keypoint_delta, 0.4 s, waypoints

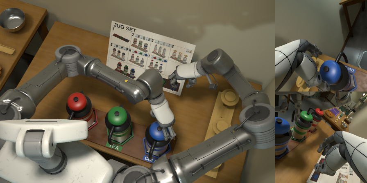R 182 1221 590, -1 100 0, -98 0 18, 35, tips 14 25 134, 26 76 135, 7 76 135, -11 44 71. L 85 1231 411, -1 100 0, -57 -1 82, 95, tips 10 4 134, 25 -107 136, 6 -108 135, -11 -43 71. Base. Camera 1528, 0 91 42, 100 0 0

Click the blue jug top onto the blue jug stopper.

R500500500496500501505500499t500500500i500499500m500500500r500500500 L500441500497500504502500496t500500501i500500500m500501500r500500500 B500500500
